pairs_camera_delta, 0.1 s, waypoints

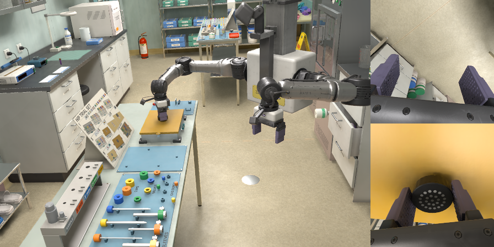R -128 -42 1995, 8 91 42, -24 -39 89, 57. L 302 40 1299, 8 91 42, -62 -28 73, 94. Base. Camera 864, -8 -91 -42

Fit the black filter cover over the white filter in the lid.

R: position x=+1 y=+2 z=+1 rotation rx=+2.8 ry=+36.3 rz=+16.3 grip=-6 | L: position x=+1 y=+0 z=+0 | base forward=+0 left=+0 turn_left=+0.0
